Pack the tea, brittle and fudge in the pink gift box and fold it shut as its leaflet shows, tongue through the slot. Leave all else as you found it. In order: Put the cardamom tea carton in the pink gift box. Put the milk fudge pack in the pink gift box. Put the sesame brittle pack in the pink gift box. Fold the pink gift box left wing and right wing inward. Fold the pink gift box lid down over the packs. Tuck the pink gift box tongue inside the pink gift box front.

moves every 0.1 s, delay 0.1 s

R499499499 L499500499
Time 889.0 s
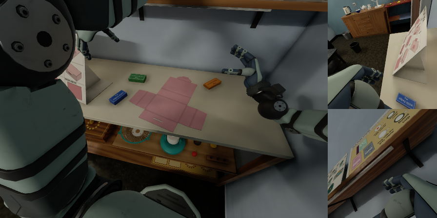C551 R556555343413483545548461578081t513490603i518589604m503589605r489590602e593538256 L451544346500586550590479537081t513510603i518411604m503411605r489410602e471508268 E522550

R499497499 L499497499
R499491499e500493501 L499492499e501493502
R499484499e500485502 L500484499e500484502
R499476498e500479501 L499477499e501479502
R499472499e499476499 L499472499e506480503
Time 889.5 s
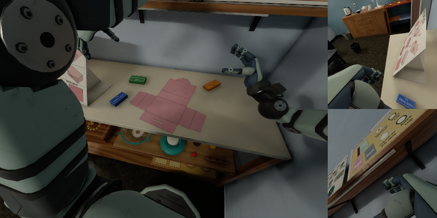C551 R556555343413483545548461578081t513490603i518589604m503589605r489590602e593537255 L451544346500586550591479537081t513510603i518411604m503411605r489410602e472508268 E522550

R500472499e499476499 L499473499e505480503
R500477499e500479501 L500477499e502479503
R499479499e500480502 L499478499e500479502
R499479499e500480501 L499478499e501479502
R499478499e500480501 L499478499e501479502
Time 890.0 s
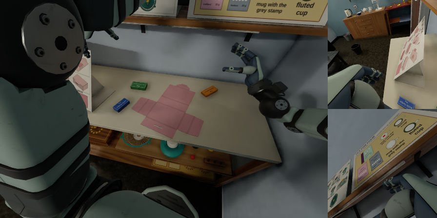C551 R556554343413483545548461578081t513490603i518589604m503589605r489590602e593536255 L451543346500586550591479537081t513510603i518411604m503411605r489410602e473508268 E522550

R500478499e500480501 L499479499e501479502
R500480499e501482503 L499481499e498478502
R499487499e501487504 L499488499e495480501
hold
hold
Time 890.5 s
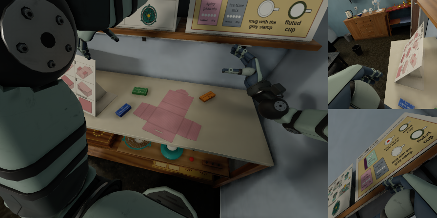C551 R556556343413483545548461578081t513490603i518589604m503589605r489590602e593538256 L451545346500586550591479537081t513510603i518411604m503411605r489410602e471508268 E522550

hold
hold
hold
B500501502
B499506511
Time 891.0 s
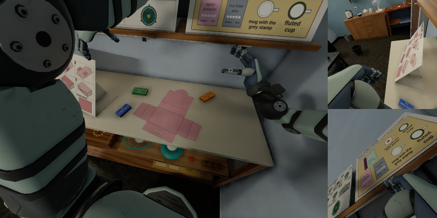C551 R556556343413483545548461578081t513490603i518589604m503589605r489590602e593538256 L451545346500586550591479537081t513510603i518411604m503411605r489410602e471508268 E522550

B498513524
B497521539
B496527551
B495533562
B494537570
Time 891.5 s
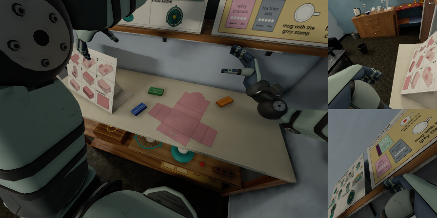C551 R556556343413483545548461578081t513490603i518589604m503589605r489590602e593537255 L450545346500587550591479537081t513510603i518411604m503411605r489410602e470508268 E522550

B493540576
L499499498 B492541577
B493540576
B493538571
B494533564
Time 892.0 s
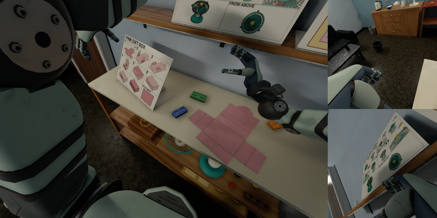C551 R556555343413483545548461578081t513490603i518589604m503589605r489590602e594537255 L451545346500587550590479537081t513510603i518411604m503411605r489410602e472508267 E522550

B495529555
B497522543
B498515527
B499507513
hold
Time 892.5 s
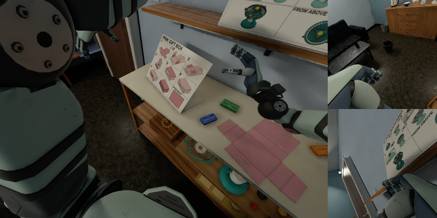C551 R557555343413483545548461578081t513490603i518589604m503589605r489590602e595538255 L451545346500587550590478537081t513510603i518411604m503411605r489410602e473508267 E522550

hold
hold
hold
hold
E495500
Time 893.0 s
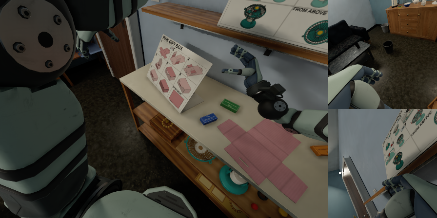C551 R556555343413483545548461578081t513490603i518589604m503589605r489590602e593537255 L451544346500586550591479537081t513510603i518411604m503411605r489410602e472508268 E522550

E476498
E445495
E410492
E381490
E364488
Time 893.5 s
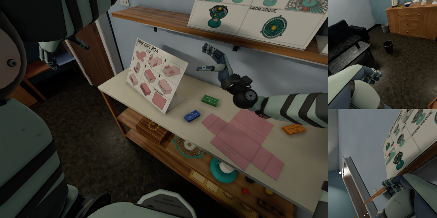C550 R519556355403483517522461589081t513490603i518589604m503589605r489590602e580538283 L417545326485586548575479562081t513510603i518411604m503411605r489410602e460508257 E504549

E361488
E372489
E398491
E435495
hold
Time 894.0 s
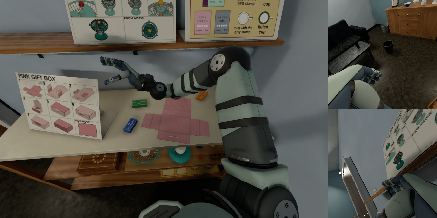C547 R441557342411483457466461586081t513490603i518589604m503589605r489590602e533539319 L375546260460586530525479595081t513510603i518411604m503411605r489410602e450510229 E469546

hold
hold
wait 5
Ri501500500r500487501
Ri502500500m501500500r500463494
Rm502500500r502447471
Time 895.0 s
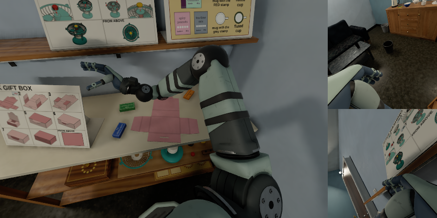C546 R435557340413483453462461584081t513490603i518589604m503589605r489582603e529539321 L373546254458586528521479596081t513510603i518411604m503411605r489410602e450510227 E466546

Rr502459456
Rr502482463
Rr501496482
Rr500499494
R501501500t500501500i500496501m500499500r500500496
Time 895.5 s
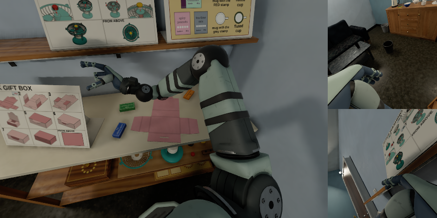C546 R435557340413483453462461584081t513489603i520589604m505589605r492533559e529539321 L373546254458586528521479596081t513510603i518411604m503411605r489410602e450510227 E466546

R505515510500502495500t500504501i500495501m500496500e510508507
R509533523499505489500t500504501m500495500e514511509
R512544531499507485500t500505501m500499500
R512547532499507484500t500509502i500497501m500498501r500500499
R511547531499507484500t500501500i501500500m500498500r501500500
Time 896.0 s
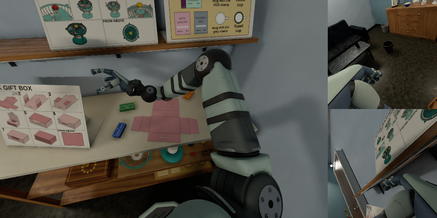C546 R439572350409496460463468587078t513495604i520584605m505586605r491534556e533543324 L373546254458586528521479596081t513510603i518411604m503411605r489410602e450510227 E466546

R510547531499508484500t500499500r501500500
R509547531499508484500i500501499r500500501
R509547531499507484500r499500500
R510546531500507483500
R510546531500507483500
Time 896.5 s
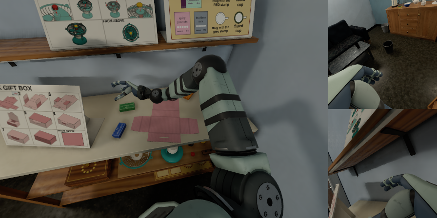C546 R444598367407522471467481592076t513495605i520583605m505583605r492534556e531549326 L373546254458586528521479596081t513510603i518411604m503411605r489410602e450510227 E466546

R509546531499508484500
R509547531499508484500
R509546531499507484500
R508545530499507484500
R506531520500506489500
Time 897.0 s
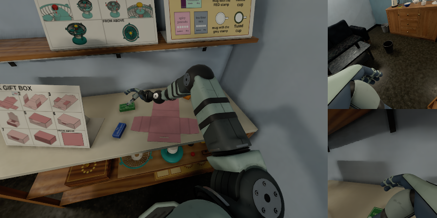C546 R449624384414549482475491596076t513495605i520584605m505583605r491534555e525559329 L373546254458586528521479596081t513510603i518411604m503411605r489410602e450510227 E466546

R503512507
hold
hold
R500498499500500500500
hold
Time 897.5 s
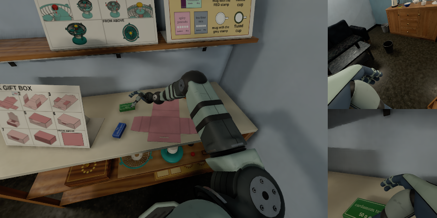C546 R450630388417554485478493597076t513495605i520584605m505583605r491534555e523560329 L373546254458586528521479596081t513510603i518411604m503411605r489410602e450510227 E466546

R498504499
R495516499
R493524499
R493526498
R495519498
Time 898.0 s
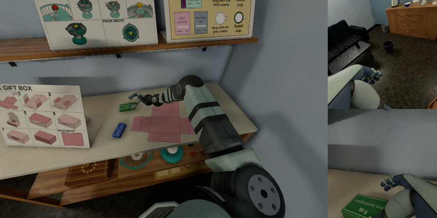C546 R448637388417554485478493597076t513495605i520584605m505583605r491534555e521568330 L373546254458586528521479596081t513510603i518411604m503411605r489410602e450510227 E466546

R497509498
R499501498
hold
Rt500502500i500495501m500497500
Rt500506500i500492501m500494500
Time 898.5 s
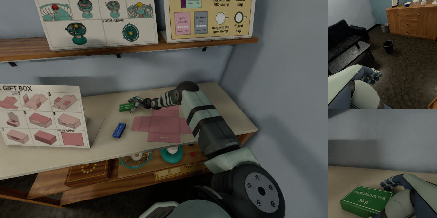C546 R447641388417554485478493597076t513495605i520583605m505583605r491534555e520571330 L373546254458586528521479596081t513510603i518411604m503411605r489410602e450510227 E466546

Rt500509500i500489500m500491500
Rt500510500i500489500m500489500
Rt500510500i500490500m500489500
Rt500510500i500490500m500489500
Rt500501500i500496500m500489500
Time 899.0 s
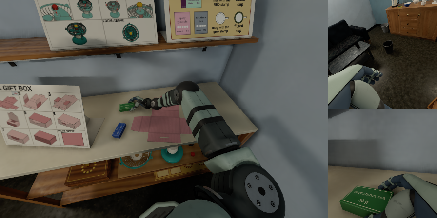C546 R447641388417554485478493597050t513507605i520569606m505569605r491534555e520571330 L373546254458586528521479596081t513510603i518411604m503411605r489410602e450510227 E466546

Ri500499500m500499500
Rt500508499i500497499m500499499r500500499
Rt501517499i499495499m500497498r500500497
Rt501519498i499493499m500494498
Ri499492499m500493498
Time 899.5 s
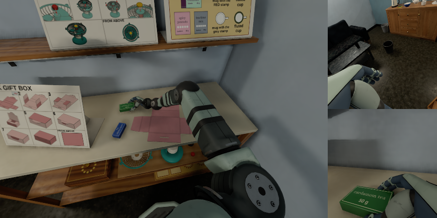C546 R447641388417554485478493597048t513507605i520568605m505567605r491534554e520571330 L373546254458586528521479596081t513510603i518411604m503411605r489410602e450510227 E466546

Rt501518498i500489499m500490498r500500498
Rr500500498
Rr500500498
Ri499490499r500500498
hold
R501498498r500501498
hold
